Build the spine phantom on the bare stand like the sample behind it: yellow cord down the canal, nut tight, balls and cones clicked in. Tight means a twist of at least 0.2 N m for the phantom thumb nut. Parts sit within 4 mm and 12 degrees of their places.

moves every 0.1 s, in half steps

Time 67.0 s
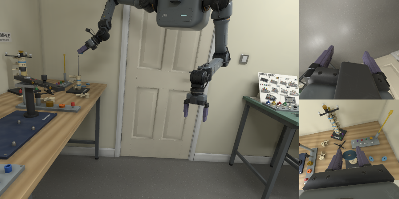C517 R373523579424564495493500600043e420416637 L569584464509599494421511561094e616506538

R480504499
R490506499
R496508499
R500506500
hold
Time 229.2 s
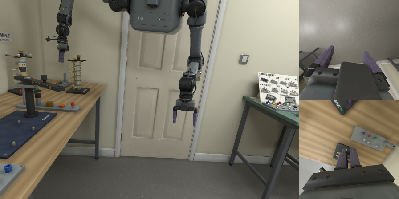C517 R343542575493600496440499580013e368401577 L558595468510599497407511534094e580517553

R564426468500488498500
R570442465500486500500
R573460463500486500500e529452478
R564480466500488498500e517474481
R547496475500490498500e506490489
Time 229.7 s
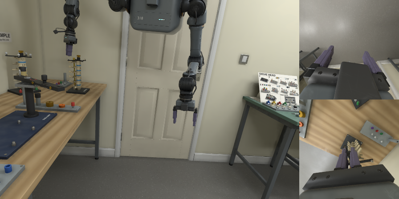C517 R361530566494600495431499572013e377386571 L558595468510599497407511534094e580517553

R525502488
hold
R500500500
hold
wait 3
R492504489
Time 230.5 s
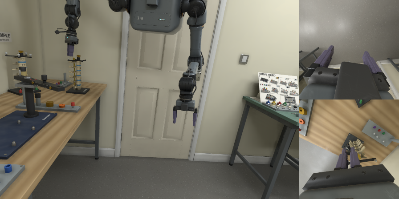C517 R363530565494600495430500572013e377386571 L558595468510599497407511534094e580517553

R485506480
R488508486
R493510495
hold
hold
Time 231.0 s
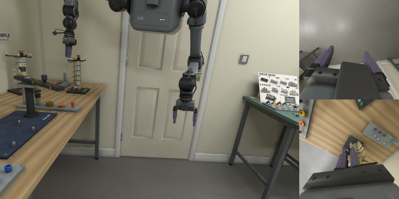C517 R361532563494600495430500572013e375388571 L558595468510599497407511534094e580517553

R500500500
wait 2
R500502500
R500504500
R500508500
R500512500
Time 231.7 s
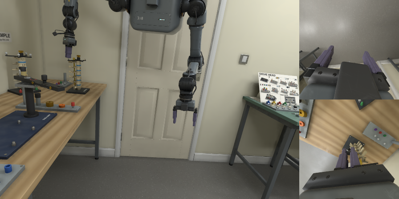C517 R361534563494600495430500572013e375389571 L558595468510599497407511534094e580517553

hold
hold
R500500500
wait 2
R500514500
R500526500
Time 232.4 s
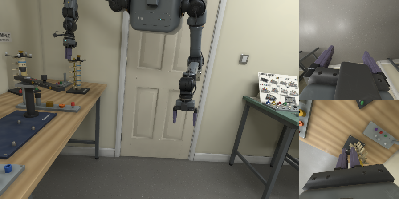C517 R361536563494600495430500572013e373391571 L558595468510599497407511534094e580517553

R500522500
R500514498
R502504498
R502492498
R502488498
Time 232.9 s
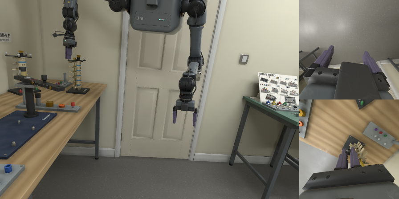C517 R361535563494600495430500572013e373391571 L558595468510599497407511534094e580517553

R502488500
R500490500
hold
R498496500
hold
R498496500500500500511
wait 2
